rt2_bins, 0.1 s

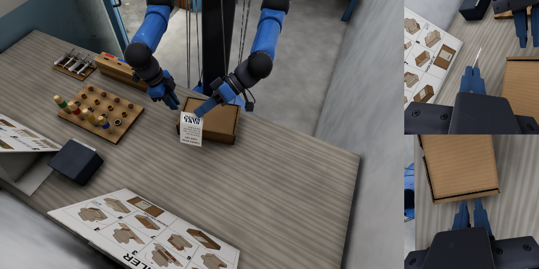R 468 -150 116, 5 37 -93, 99 -17 -2, 12. L 553 -53 191, 40 -76 -51, -76 4 -65, 0. Base. Camera 978 -17 770, -51 -4 -86, -5 100 -1

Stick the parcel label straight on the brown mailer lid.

0 128 128 128 128 128 128 222 128 128 128 128 128 128 255 127 128 129
